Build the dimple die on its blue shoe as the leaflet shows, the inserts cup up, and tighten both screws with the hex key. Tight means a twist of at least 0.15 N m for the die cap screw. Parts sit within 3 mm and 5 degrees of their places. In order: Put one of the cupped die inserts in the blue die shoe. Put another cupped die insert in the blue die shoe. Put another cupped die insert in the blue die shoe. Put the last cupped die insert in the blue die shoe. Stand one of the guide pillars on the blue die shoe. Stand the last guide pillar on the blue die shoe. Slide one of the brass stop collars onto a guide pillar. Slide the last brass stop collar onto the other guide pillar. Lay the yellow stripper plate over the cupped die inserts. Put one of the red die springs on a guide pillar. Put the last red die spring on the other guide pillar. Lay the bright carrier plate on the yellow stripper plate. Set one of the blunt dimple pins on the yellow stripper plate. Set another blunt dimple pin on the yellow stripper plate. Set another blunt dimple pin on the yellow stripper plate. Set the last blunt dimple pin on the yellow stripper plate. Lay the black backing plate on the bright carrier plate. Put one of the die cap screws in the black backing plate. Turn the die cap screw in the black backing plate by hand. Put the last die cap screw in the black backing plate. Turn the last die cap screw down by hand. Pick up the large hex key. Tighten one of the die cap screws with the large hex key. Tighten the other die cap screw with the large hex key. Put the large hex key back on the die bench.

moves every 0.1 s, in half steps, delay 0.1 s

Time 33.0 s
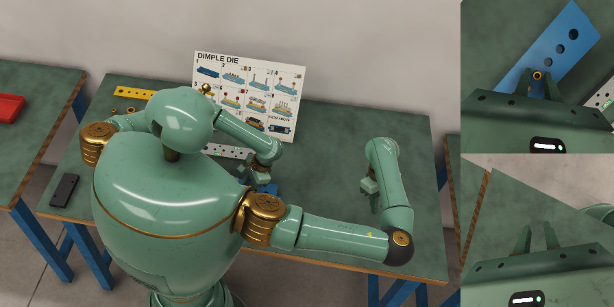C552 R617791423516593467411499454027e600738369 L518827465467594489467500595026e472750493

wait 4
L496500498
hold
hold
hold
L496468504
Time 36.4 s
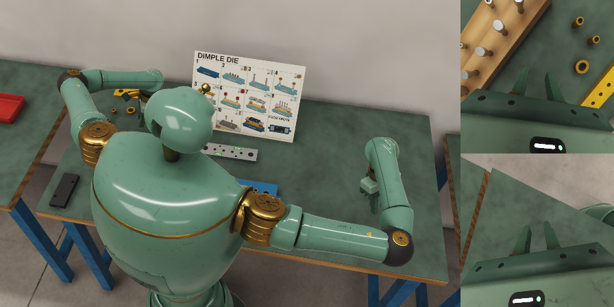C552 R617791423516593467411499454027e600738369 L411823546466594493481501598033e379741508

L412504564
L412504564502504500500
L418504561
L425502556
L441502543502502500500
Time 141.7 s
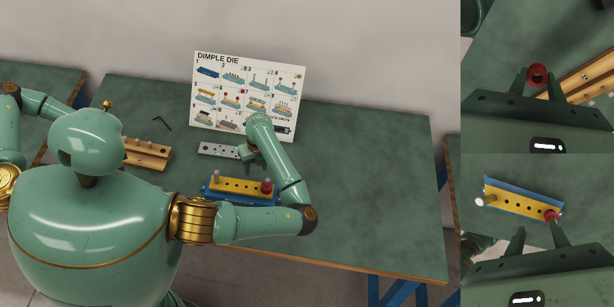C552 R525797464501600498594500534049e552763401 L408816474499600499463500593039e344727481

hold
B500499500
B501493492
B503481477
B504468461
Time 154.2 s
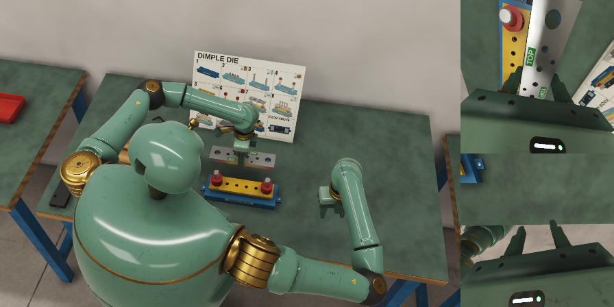C552 R582797422500600498600500503049e588764354 L516804481499600500519501598056e447727485

L503482492e502490498
Le500496500
hold
hold
hold
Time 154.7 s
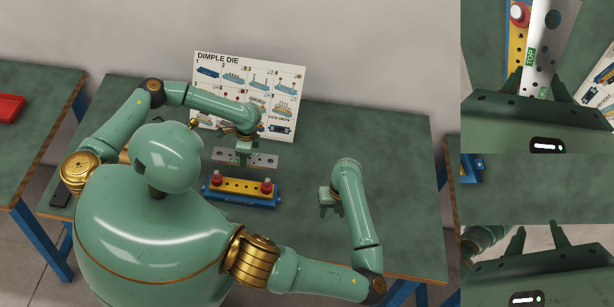C552 R582797422500600498600500503049e588764354 L517802480499600500519501598056e447726485

hold
L498488498
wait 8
L493492473
L490492450
L487494436
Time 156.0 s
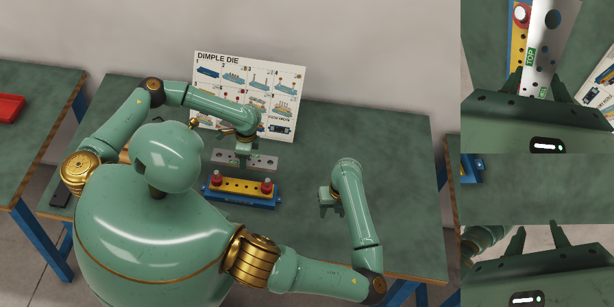C552 R582797422500600498600500503049e588764354 L516802475500600500519500598056e447725485

L489494440
L491504459500502500500e506494497
L494510479e508504497
L497510492e504506498
L498506496e504504498
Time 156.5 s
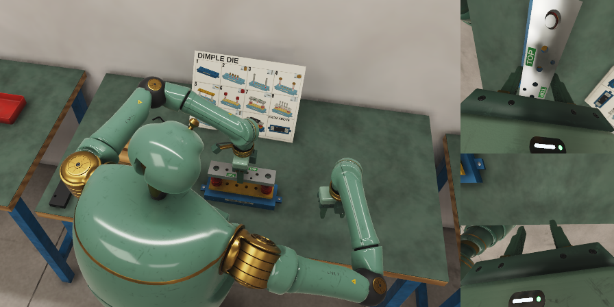C552 R582797422500600498600500503049e588763354 L515806466500600500520500598056e448726484

L498504500e502506500
L498502498e502506500
L498498498e504498498
Le502492498
hold
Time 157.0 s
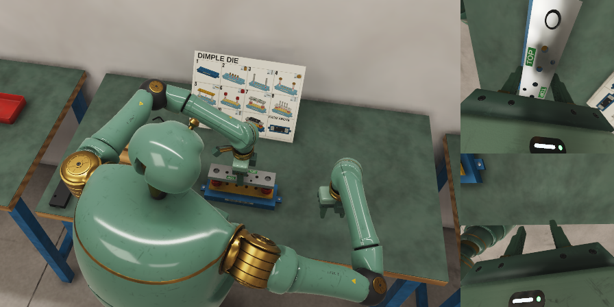C552 R582797422500600498600500503049e588763354 L515808466500600500520500598056e449727484

hold
L498506498
L498520498
L498522498
L498510498
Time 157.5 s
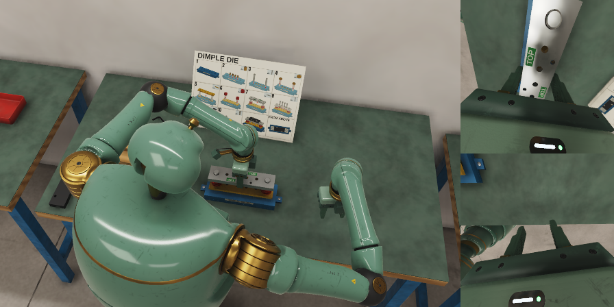C552 R582797422500600498600500503049e588764354 L514813466500600500520500598056e449730484

L498500498
hold
hold
L500500498500500500510
L500498498500500500509
hold
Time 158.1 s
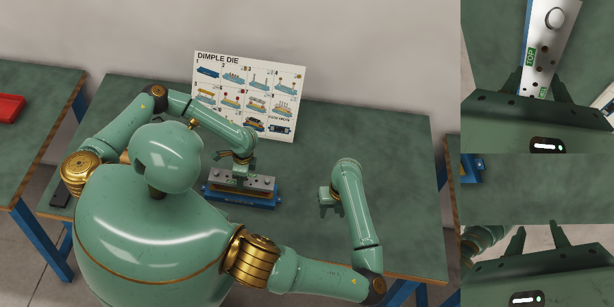C552 R582797422501600498600500503049e588763354 L515814466500600500519500598066e449731484

hold
hold
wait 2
L498500500
hold
L498500502
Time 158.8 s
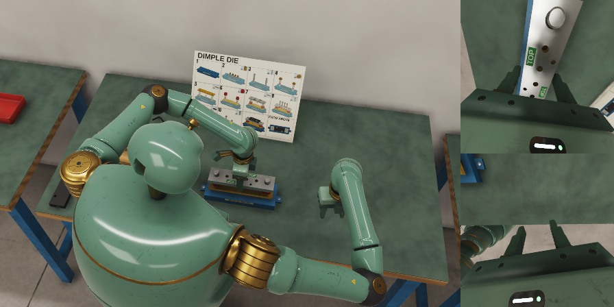C552 R582797422500600498600500503049e588764354 L515814466500600500520500598065e449731484

L498500502
hold
hold
L496468500
L488438503500500500465
L460434517
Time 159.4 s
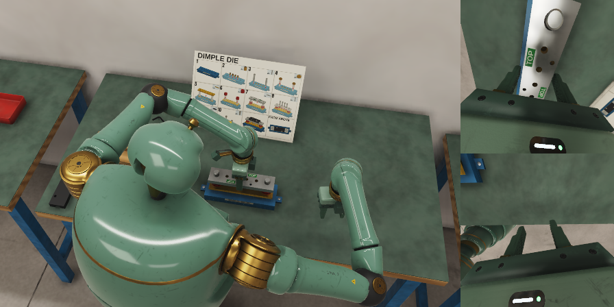C552 R582797422500600498600500503049e588763354 L513808466500600500519500598057e447727485

L428452534500502500500
L404470543
L396482546
L394488546500502502500
L396492546
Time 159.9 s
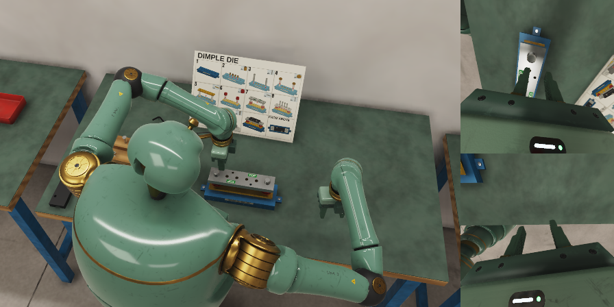C552 R582797422500600498600500503049e588764354 L493800476501600500520500598030e423720492

L396494546500502502500e391492505
L394496546500502502500e392496498
L394498546500502502500e394500490
L394500546500502502500
L394504546500502502500
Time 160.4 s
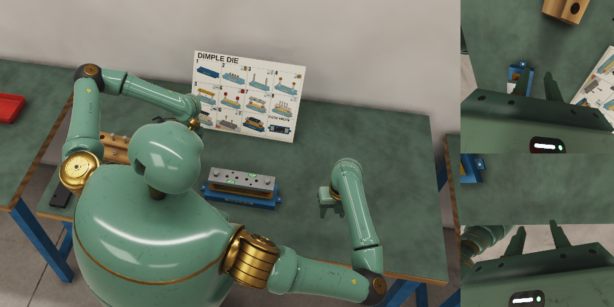C552 R582797422500600498600500503049e588763354 L466799489500600500522500597030e394720491

L396508546
L396510546500502502500
L396512546
L396516546502502500500
L398518545502502500500
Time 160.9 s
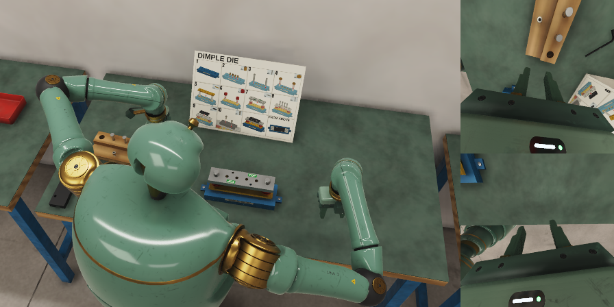C552 R582797422500600498600500503049e588764354 L439801502500600499524501597030e370726481

L398520545500502502500
L398522547500502502500
L398524547
L400524545502502500500
L405524541
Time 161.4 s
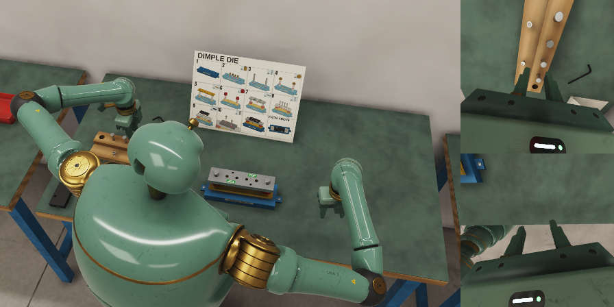C552 R582797422500600498600500503049e588764354 L413807514500600499526501597030e357731471

L413524538502502502500
L432520530
L451512523
L475506511
hold
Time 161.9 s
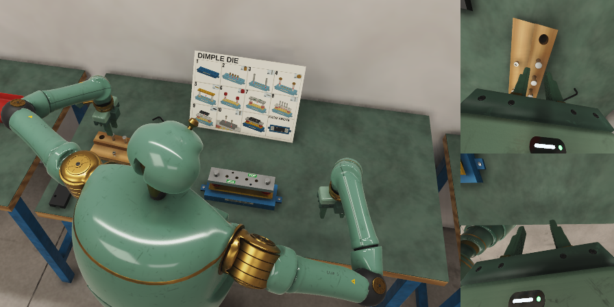C552 R582797422500600498600500503049e588764354 L394813522500600500527501596030e353732468

hold
hold
hold
L500498500
L502498500
hold
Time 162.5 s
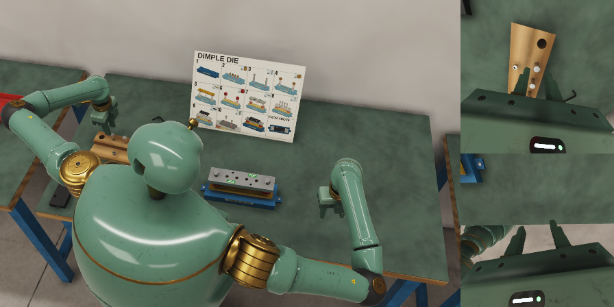C552 R582797422501600498600500503049e588763354 L394813523499600500527500596030e353732468

hold
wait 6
L500518498
L500536498
L498540498
L498530498
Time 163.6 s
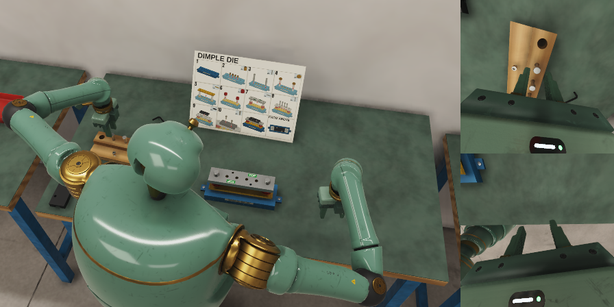C552 R582797422500600498600500503049e588763354 L395817522499600500527500596030e355733469

L498516498
hold
L500500500
L502500500500500500470
hold
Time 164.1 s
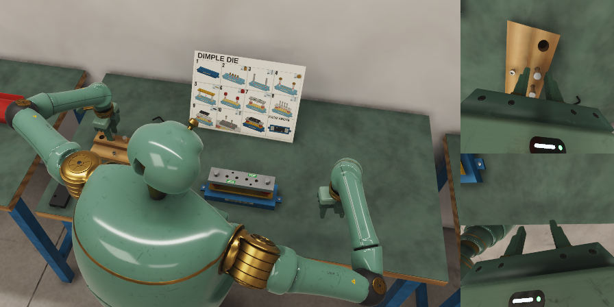C552 R582797422500600498600500503049e588763354 L394821522499600500527500596029e355734470

L500498500
Le502494502
hold
hold
hold
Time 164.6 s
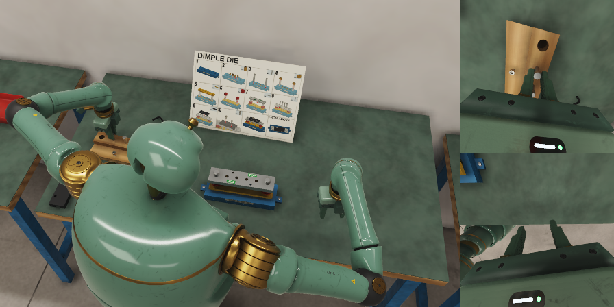C552 R582797422500600498600500503049e588763354 L395821522499600500527500596015e356733470

hold
L500476498
L500452498
L500436498
L504430496
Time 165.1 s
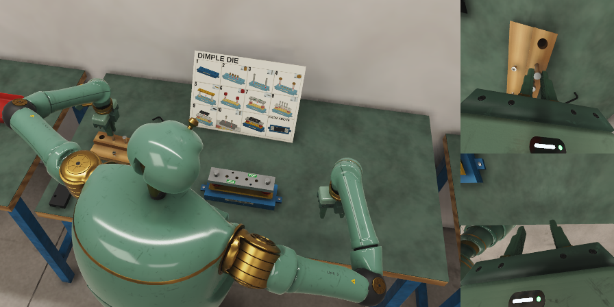C552 R582797422500600498600500503049e588763354 L395811522499600500527500596015e353732468

L523422491
L546420481
L574440468
L593466460498498500500
L602484455e534482538
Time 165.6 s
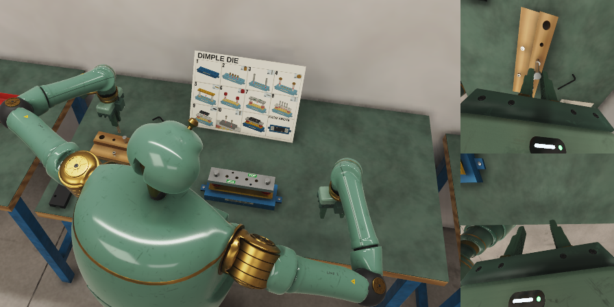C552 R582797422501600498600500503049e588763354 L411796515499600500526500597015e355729469

L602490455e544478541
L602490455500498500500e549478544
L604490456e557480545
L602490455e565480546
L604490456e573476545
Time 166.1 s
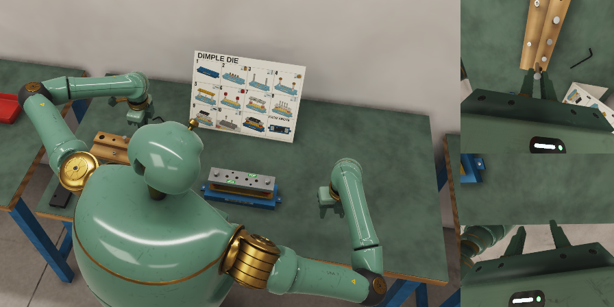C552 R582797422501600498600499503049e588763354 L435794504498600500525500597015e369723481

L602490455500498498500
L602490455
L602490455498498498500
L604490456
L604490456500498498500
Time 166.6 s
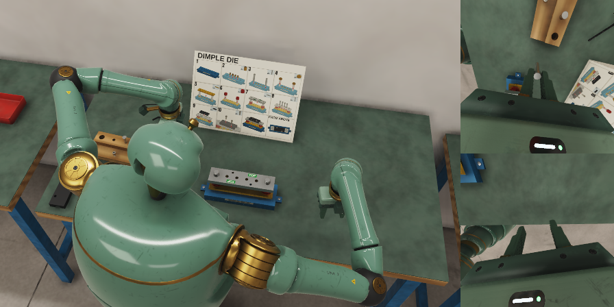C552 R582797422501600498600499503049e588764354 L462792492499600500523501597015e392718490

L602490455
L602490455500498500500
L604490456
L604490458500498498500
L602490457
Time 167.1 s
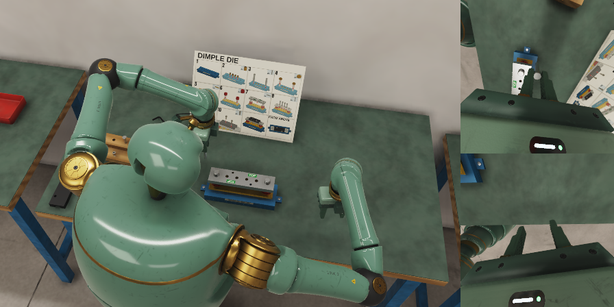C552 R582797422501600498600499503049e588763354 L489790480498600500522500598015e421714491

L602490455500498498500
L602490455
L604490458500498498500
L601492459500498498500
L593504460500498498500
